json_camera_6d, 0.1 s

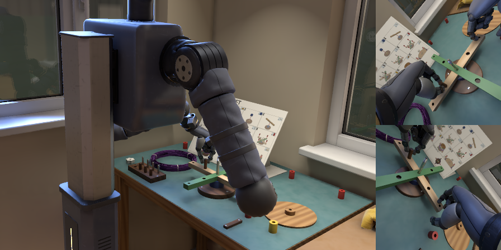R 176 202 1387, -4 96 28, 39 -24 89, 26, tips 15 18 124, 15 75 125, 6 44 74, -10 40 66, -22 39 60. L 67 131 1547, -5 96 26, -97 2 -25, 0, tips 16 -35 125, 17 -56 126, 6 -44 68, -10 -41 61, -22 -40 55. Base. Camera 658, 4 -96 -28
{"right": {"position": [0.176, 0.202, 1.387], "rotation": [-0.922, -0.141, 0.361, 0.386, -0.244, 0.890], "gripper": 0.026, "thumb": [0.015, 0.018, 0.124], "index": [0.015, 0.075, 0.125], "middle": [0.006, 0.044, 0.074], "ring": [-0.010, 0.040, 0.066], "little": [-0.022, 0.039, 0.060]}, "left": {"position": [0.067, 0.131, 1.547], "rotation": [0.248, 0.266, -0.932, -0.968, 0.022, -0.251], "gripper": 0.000, "thumb": [0.016, -0.035, 0.125], "index": [0.017, -0.056, 0.126], "middle": [0.006, -0.044, 0.068], "ring": [-0.010, -0.041, 0.061], "little": [-0.022, -0.040, 0.055]}, "base": [0.000, 0.000, 0.000]}

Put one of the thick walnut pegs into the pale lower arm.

{"right": {"position": [0.176, 0.202, 1.387], "rotation": [-0.922, -0.141, 0.362, 0.386, -0.242, 0.890], "gripper": 0.026, "thumb": [0.015, 0.018, 0.124], "index": [0.015, 0.075, 0.126], "middle": [0.006, 0.043, 0.074], "ring": [-0.010, 0.040, 0.066], "little": [-0.021, 0.039, 0.060]}, "left": {"position": [0.067, 0.130, 1.547], "rotation": [0.248, 0.266, -0.932, -0.968, 0.021, -0.251], "gripper": 0.000, "thumb": [0.016, -0.034, 0.126], "index": [0.017, -0.055, 0.126], "middle": [0.006, -0.044, 0.068], "ring": [-0.010, -0.041, 0.060], "little": [-0.021, -0.040, 0.054]}, "base": [0.000, 0.000, 0.000]}
